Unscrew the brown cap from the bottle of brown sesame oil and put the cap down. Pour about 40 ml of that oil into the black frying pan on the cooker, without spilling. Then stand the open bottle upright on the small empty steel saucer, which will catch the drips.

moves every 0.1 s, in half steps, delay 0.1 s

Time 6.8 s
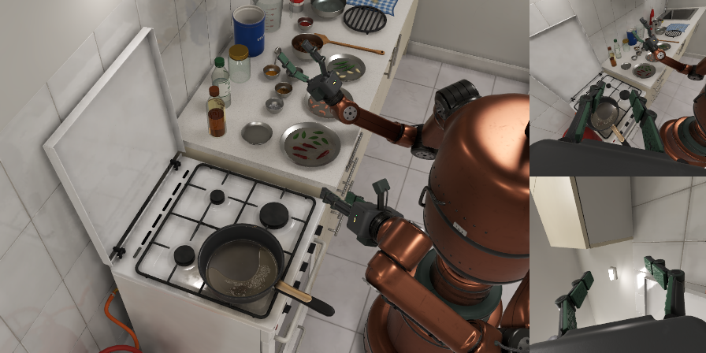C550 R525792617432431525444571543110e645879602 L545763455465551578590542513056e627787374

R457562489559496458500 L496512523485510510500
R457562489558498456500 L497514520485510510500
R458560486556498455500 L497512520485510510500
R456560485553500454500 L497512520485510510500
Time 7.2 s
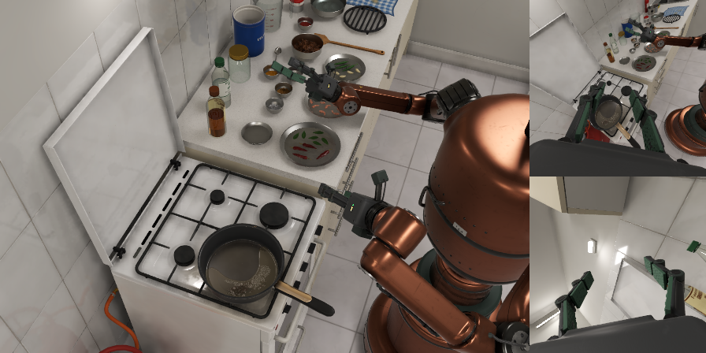C550 R517804615416446502460564566110e655862627 L544765459466557575588548503056e624785376

R456558485553500454500 L497514520485512510500
R456558487550500453500 L498512522485512510500
R456558487549500454500 L498512522485512510500
R456556487546502452500e469462531 L497512520484510508500
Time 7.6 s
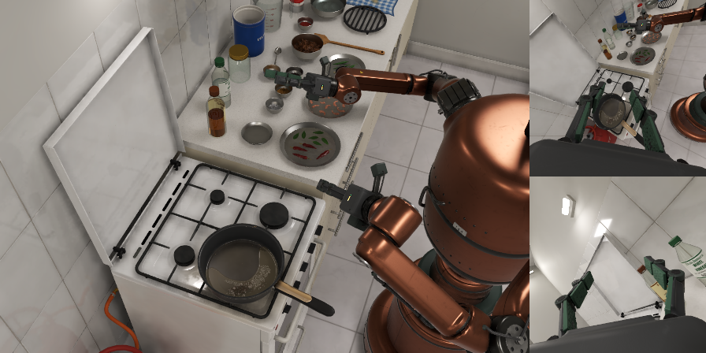C550 R509814613405472489476548584110e656848639 L544768463468562572584553492056e622783379

R456556487544502453500e455472524 L497514520486512508500
R455554489542504452500e444474521 L495512521486512508500
R456558491541504450500e429470523 L495512521486512508500
R454558492538506449500e418460527 L497512520484512508500
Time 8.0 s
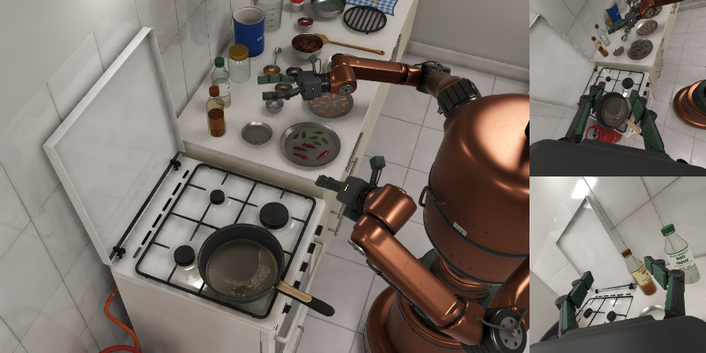C550 R501824610401503487488529595110e649843644 L543770467469566568581556481056e619780382

R455562494535508446500e404448528 L499512520486512508500
R453562494532510445500 L498510518486512509500
R456560498527512447500 L497508514490510508500
R461554500520512452500 L499508513491508505500
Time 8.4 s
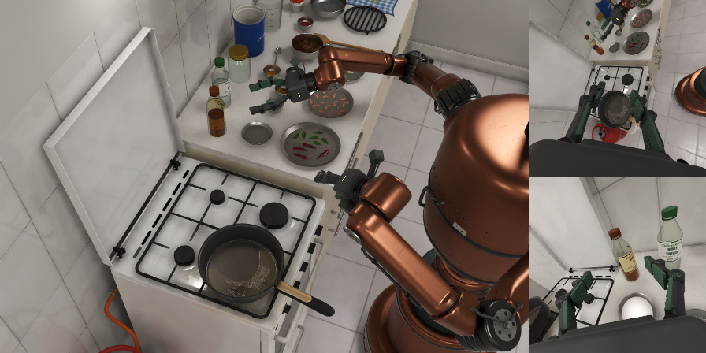C550 R493835609407535495498510600110e634835648 L542772470471571564576558471056e616778385

R471542503514512463500 L500506511493506503500
R482528503509510473500 L501504508494504502500
R493516503504506483500 L500502504
R498508501
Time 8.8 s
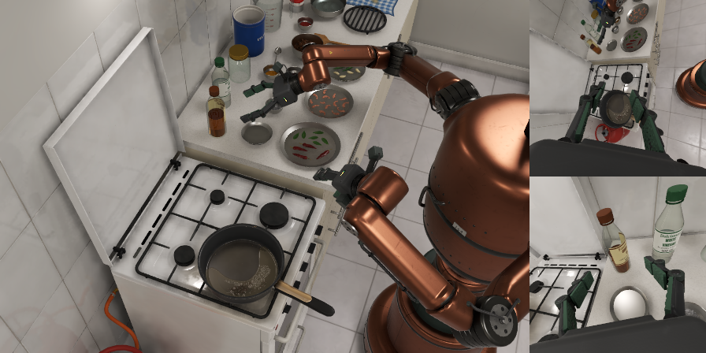C550 R488842610416554505506501600110e618825649 L542773472472573562574558466056e615777386

R500502500
hold
hold
hold
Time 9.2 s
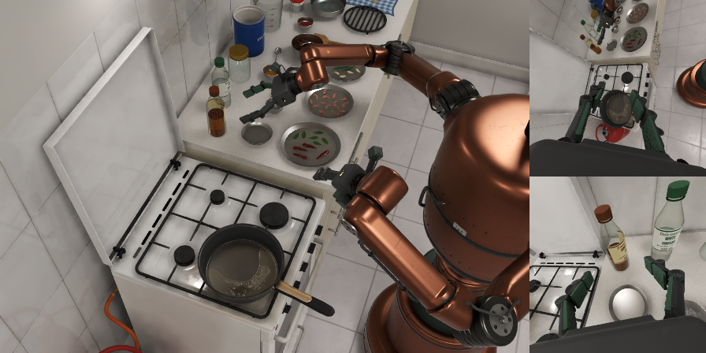C550 R488843610417556506507500600110e616824649 L542773472472573562574558466056e614777387

hold
L502498499498500501500
R502498499
hold
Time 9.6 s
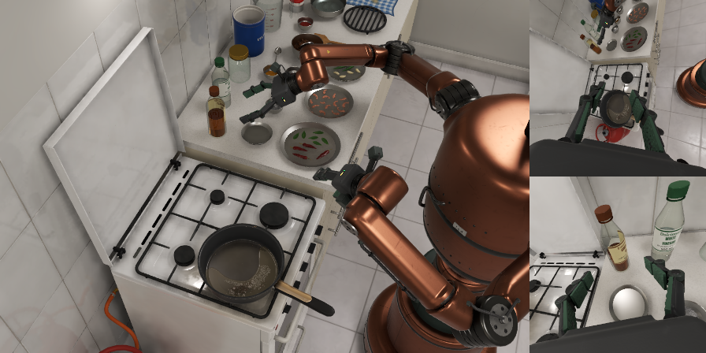C550 R488843610417556506507500600110e616824649 L542773472471573562574558465056e614777387

L502500499
hold
hold
hold
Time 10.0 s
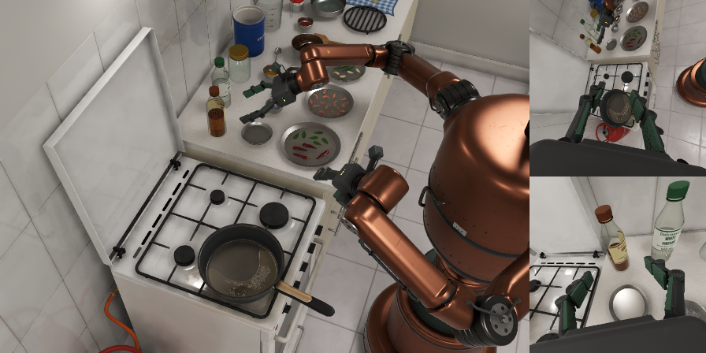C550 R488843610417556506507500600110e616824649 L542773472471573562574558465056e614776387

R487508501500500500492
R469516503
R442532505
R423544506500500500483
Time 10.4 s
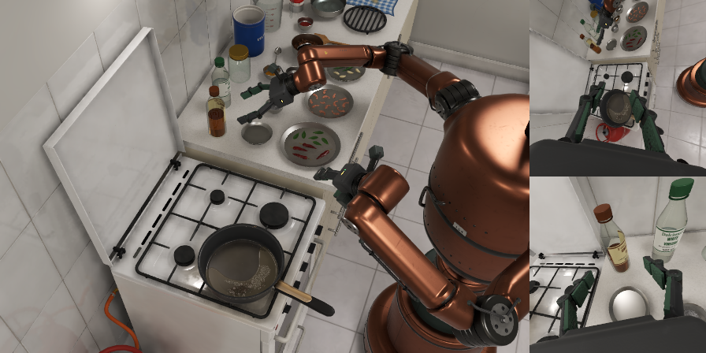C550 R485844610417556505507500600103e615824648 L542773472471573562574558465056e615776387

R417550506
R423548506
R431542505
R439538504
